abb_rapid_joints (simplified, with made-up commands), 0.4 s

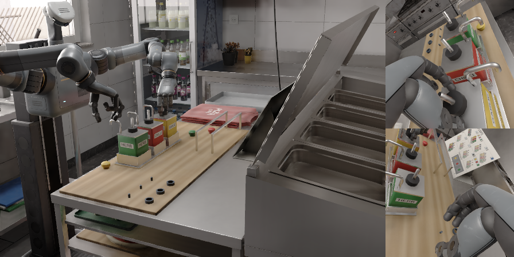R joints 80 104 -67 111 128 -63 -31, 526 -318 245, 1 0 -100, 59 81 1, 36, tips 17 21 124, 26 73 125, 6 73 125, -13 40 66. L joints 77 77 -67 122 105 -53 -10, 512 97 158, -2 2 -100, -35 94 3, 27, tips 16 -15 124, 26 -74 125, 6 -44 65, -13 -42 58. Torso joints 636. Base. Camera 1389 -1451 649, -41 86 -31, 90 43 -2
T_ROB_R: MoveAbsJ [80.5,103.9,-66.7,110.8,128.2,-62.6,-30.8], v10, fine, tool0;
T_ROB_R: g_MoveTo 36.0;
T_ROB_R: Set_thumb [16.9,20.6,123.7];
T_ROB_R: Set_index [25.9,73.0,124.9];
T_ROB_R: Set_middle [5.6,73.3,124.5];
T_ROB_R: Set_ring [-13.1,40.3,66.3];
T_ROB_L: MoveAbsJ [77.1,77.5,-67.3,122.5,105.3,-53.0,-9.5], v10, fine, tool0;
T_ROB_L: g_MoveTo 27.3;
T_ROB_L: Set_thumb [15.9,-15.4,123.8];
T_ROB_L: Set_index [26.0,-74.1,125.3];
T_ROB_L: Set_middle [5.6,-44.4,65.5];
T_ROB_L: Set_ring [-13.4,-41.9,58.5];
Set_torso [635.7];
Set_base [0.0,0.0,0.0];

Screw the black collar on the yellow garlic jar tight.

T_ROB_R: MoveAbsJ [80.5,103.9,-66.7,110.8,128.2,-62.6,-30.7], v10, fine, tool0;
T_ROB_R: g_MoveTo 36.5;
T_ROB_R: Set_thumb [17.0,21.2,123.6];
T_ROB_R: Set_index [26.2,73.2,124.9];
T_ROB_R: Set_ring [-13.4,39.9,66.1];
T_ROB_L: MoveAbsJ [76.2,79.3,-71.7,135.6,66.0,-59.5,55.5], v150, fine, tool0;
T_ROB_L: g_MoveTo 27.4;
T_ROB_L: Set_thumb [16.5,-15.7,123.8];
T_ROB_L: Set_index [25.8,-75.8,125.3];
T_ROB_L: Set_middle [5.6,-43.8,74.2];
T_ROB_L: Set_ring [-13.3,-40.4,65.8];
